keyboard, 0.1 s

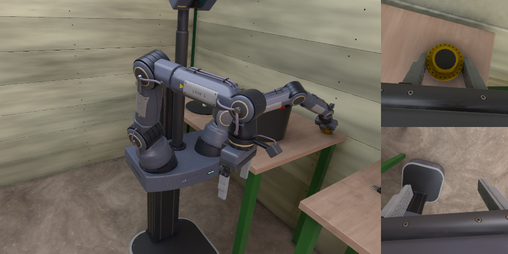R 143 435 559, 0 100 0, -62 0 -78, 105. L 868 661 1404, 50 73 47, 68 0 -73, 54. Base. Camera 681, 3 44 90, 100 -6 0

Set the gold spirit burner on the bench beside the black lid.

L> a1 r3 s1 x10
